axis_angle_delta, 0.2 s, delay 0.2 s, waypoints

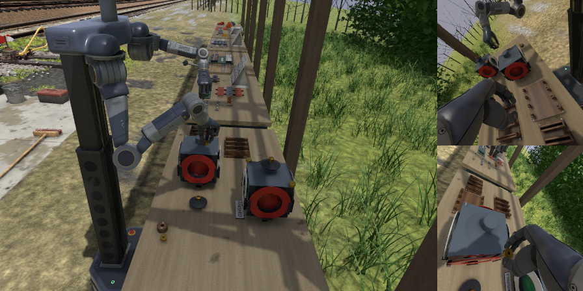R 419 -96 269, 0 -1 -100, 51 86 0, 17, tips 15 30 124, 24 61 125, 6 62 125, -10 43 55, -22 42 51. L 364 382 305, 0 0 -100, -17 98 0, 15, tips 15 -32 124, 24 -62 126, 7 -62 125, -10 -40 66, -22 -39 60. Base. Camera 468 -1160 841, 1 87 -48, 100 2 5

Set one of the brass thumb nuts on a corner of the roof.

right position: -5.4 8.8 1.0; rotation: 0.02 0.00 1.00 15.0; gripper: 0.3; thumb: 0.3 2.3 -0.8; index: -0.2 -1.3 -0.4; middle: 0.0 -1.0 -0.5; ring: 0.0 0.0 0.0; little: 0.1 -0.1 0.1
left position: 0.0 0.0 0.0; gripper: 1.6; thumb: 0.0 0.0 0.0; index: 0.0 -0.1 0.0; middle: 0.0 0.0 0.0; ring: 0.0 0.0 -0.1; little: 0.0 0.0 0.0
base: 0.0 0.0 0.0
